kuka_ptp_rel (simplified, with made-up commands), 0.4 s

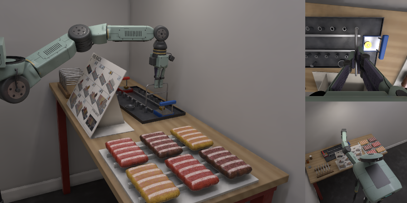R joints -28 119 111 53 54 93 -27, 869 21 132, -1 0 -100, 12 -99 0, 4. Torso joints 612. Base. Camera 272 -1135 505, 42 84 -34, 90 -43 5

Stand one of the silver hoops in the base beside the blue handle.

PTP_REL {A1 -0.46, A2 -0.49, A3 0.12, A4 1.29, A5 0.28, A6 -1.15, A7 -0.53}
GRIP(0.0)
